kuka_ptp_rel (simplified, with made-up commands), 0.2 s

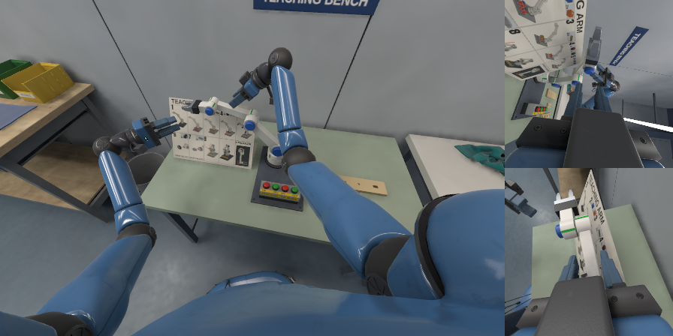R joints 0 58 73 41 -102 -46, 741 -67 1109, 31 64 -70, 91 -42 1, 42. L joints 17 34 82 88 -85 26, 678 171 1080, 39 -92 0, 0 0 100, 25. Torso joints 589. Base. Camera 104 -14 1507, 59 -11 -80, -19 -98 0

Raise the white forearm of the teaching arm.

R: PTP_REL {A1 -0.30, A2 1.83, A3 -4.69, A4 0.45, A5 0.28, A6 -2.57}
L: PTP_REL {A1 -0.04, A2 0.04, A3 -0.10, A4 -0.04, A5 0.03, A6 -0.04}
